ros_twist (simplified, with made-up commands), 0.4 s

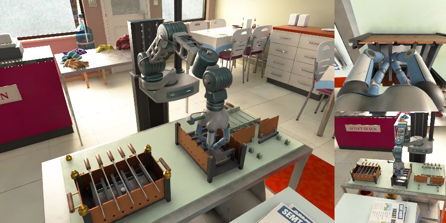R 649 -116 109, -1 0 -100, -68 74 0, 13, tips 0 -16 156, 16 0 156, 0 16 157, -16 0 157. Base. Camera 1155 -561 623, -78 40 -49, 48 88 -3

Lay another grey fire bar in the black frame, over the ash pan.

twist: {linear: {x: 0.001, y: 0.001, z: -0.049}, angular: {x: -0.01, y: -0.01, z: 0.00}}
gripper: {position: 0.000}
thumb: {thumb_x: 0.000, thumb_y: 0.000, thumb_z: 0.000}
index: {index_x: 0.000, index_y: 0.000, index_z: 0.000}
middle: {middle_x: 0.000, middle_y: 0.000, middle_z: 0.000}
ring: {ring_x: 0.000, ring_y: 0.000, ring_z: 0.000}
cmd_vel: {linear: {x: 0.000, y: 0.000}, angular: {z: 0.000}}
